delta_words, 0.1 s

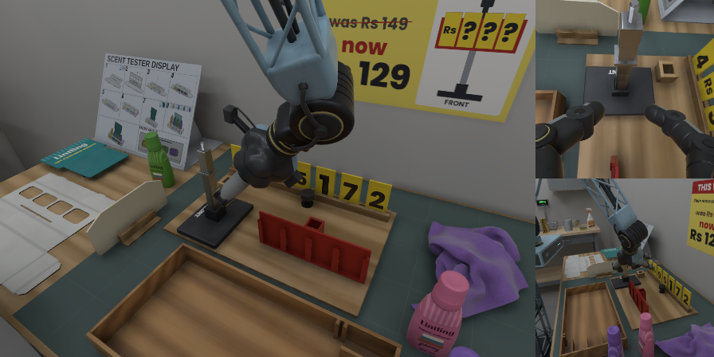R -80 365 501, -51 76 41, 57 -6 82, 47, tips 0 -36 176, 30 123 159, 0 34 178, -30 121 160. Camera 1349, -3 57 82, 100 5 0

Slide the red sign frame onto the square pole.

R right 32 up 3 near 18 tipnear 5 tipright 8 open 2t500499500i500502498m500500500r500503497
